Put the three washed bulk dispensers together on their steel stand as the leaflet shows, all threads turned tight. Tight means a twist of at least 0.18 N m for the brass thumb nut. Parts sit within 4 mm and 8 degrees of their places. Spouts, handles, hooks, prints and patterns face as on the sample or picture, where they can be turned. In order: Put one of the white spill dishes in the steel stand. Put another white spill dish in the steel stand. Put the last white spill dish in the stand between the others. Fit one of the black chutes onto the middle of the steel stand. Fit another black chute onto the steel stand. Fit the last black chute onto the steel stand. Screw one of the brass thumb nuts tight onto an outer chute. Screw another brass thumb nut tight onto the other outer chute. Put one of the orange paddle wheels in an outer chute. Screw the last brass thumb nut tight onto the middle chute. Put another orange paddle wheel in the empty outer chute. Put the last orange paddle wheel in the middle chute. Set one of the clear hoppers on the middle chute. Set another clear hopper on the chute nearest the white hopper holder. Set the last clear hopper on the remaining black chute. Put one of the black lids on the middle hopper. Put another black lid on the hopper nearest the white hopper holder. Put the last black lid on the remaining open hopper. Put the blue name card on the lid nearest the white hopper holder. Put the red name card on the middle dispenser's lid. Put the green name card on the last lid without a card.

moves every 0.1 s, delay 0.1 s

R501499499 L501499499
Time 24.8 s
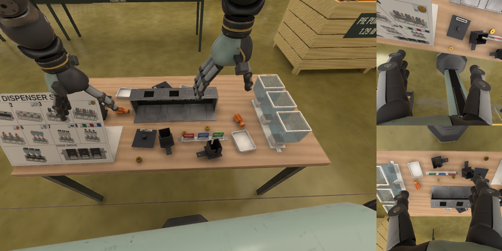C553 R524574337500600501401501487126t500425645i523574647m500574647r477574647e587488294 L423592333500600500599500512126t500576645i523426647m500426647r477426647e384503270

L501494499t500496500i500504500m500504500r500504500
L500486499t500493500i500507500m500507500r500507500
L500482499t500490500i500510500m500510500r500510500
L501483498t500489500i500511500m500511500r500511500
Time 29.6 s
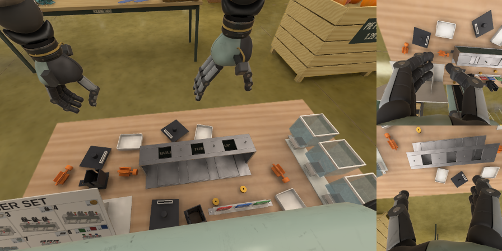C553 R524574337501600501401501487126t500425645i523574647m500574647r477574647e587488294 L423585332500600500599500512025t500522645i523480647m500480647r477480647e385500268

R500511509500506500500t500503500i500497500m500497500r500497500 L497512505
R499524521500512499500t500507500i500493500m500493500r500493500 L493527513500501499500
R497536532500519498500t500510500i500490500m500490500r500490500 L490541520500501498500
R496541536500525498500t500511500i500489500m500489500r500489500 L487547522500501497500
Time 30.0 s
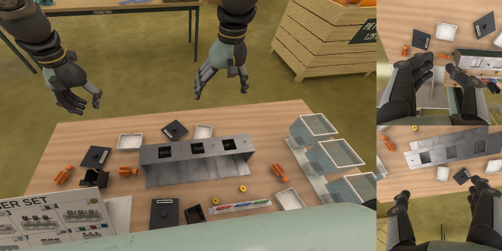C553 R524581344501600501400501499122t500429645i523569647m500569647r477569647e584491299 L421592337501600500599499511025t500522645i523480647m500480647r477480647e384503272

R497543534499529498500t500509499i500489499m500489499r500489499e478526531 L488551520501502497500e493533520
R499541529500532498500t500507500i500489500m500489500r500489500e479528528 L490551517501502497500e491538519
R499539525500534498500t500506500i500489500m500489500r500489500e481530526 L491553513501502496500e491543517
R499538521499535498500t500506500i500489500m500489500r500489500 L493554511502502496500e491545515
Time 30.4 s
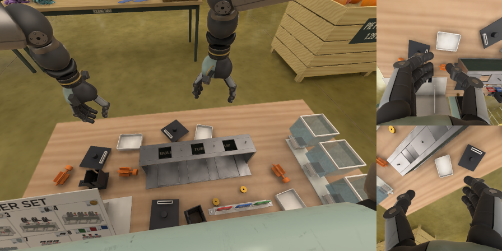C553 R523600358504600498410505544099t500439645i523555647m500555647r477555647e576502311 L416615345506600500599494509025t500522645i523480647m500480647r477480647e382517279

R499538519499534498500t500507500i500489500m500489500r500489500 L495555508501502496500e494543513
R500539516499534498500t500508500i500489500m500489500r500489500 L496556506501502497500
R501540514499534498500t500509499i500489500m500489500r500489500 L498552504501502498500
R501543512498534499500t500510499i500488500m500488500r500488500 L500546502501501498500
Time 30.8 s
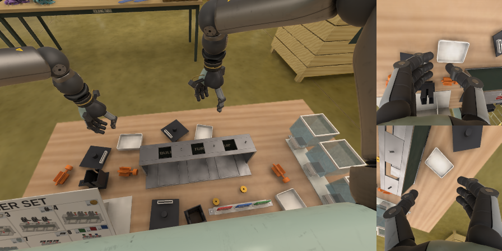C553 R522617367505600493445509583079t500446646i523543647m500543647r477543647e570516321 L414640349512599500599488506025t500522645i523480647m500480647r477480647e379534285

R500548510498533500500t500510500i500488500m500488500r500488500 L500535500501501498500
R500552509499532500500t500510500i500488500m500488500r500488500 L500524499
R500552506499527499500t500510500i500488500m500488500r500488500 L501512499
R501548503499522500500t500510500i500489500m500489500r500489500
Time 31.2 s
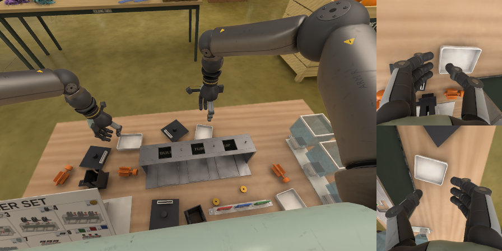C553 R522639371501599488491512599056t500456645i523530647m500530647r477530647e567534327 L414655349514599500599486504025t500522645i523480647m500480647r477480647e380544288

R501537501500515500500t500511500i500494500m500494500r500494500 L501498499
R501525499500510500500t500512500i500496500m500496500r500496500e498528503
R500512499t500512500e498517502
hold
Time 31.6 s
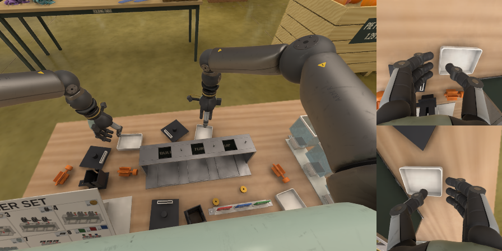C553 R521654372499599486512514598036t500468645i523521647m500521647r477521647e565549329 L414655349514599501599486504025t500522645i523480647m500480647r477480647e380544288

Rt500508498i500495499m500495499r500495499
Rt500502500i500499500m500499500r500499500
Rt500503500
Rt500507498i500498499m500498499r500498499
R502499498t500516494i500493497m500493497r500493497
